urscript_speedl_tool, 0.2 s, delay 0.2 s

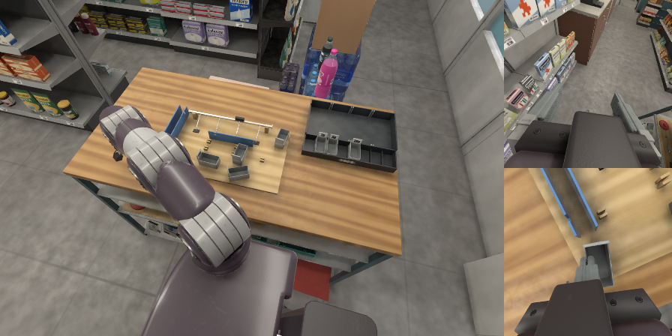R -389 810 588, 18 94 29, 86 0 -51, 2. L -488 529 -365, -87 50 4, 5 0 100, 94. Base. Head -75 58. Camera 1712, 0 85 53, 100 0 0

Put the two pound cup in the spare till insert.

speedl(in_tool([0.020, -0.001, -0.045, 0.00, 0.00, 0.00]), a=5) # right
rq_move(255) # right
speedl(in_tool([0.000, 0.000, 0.000, 0.00, 0.00, 0.00]), a=5) # left
rq_move(0) # left
set_base([0.000, 0.000, 0.00])
set_head([0.00, 0.00])
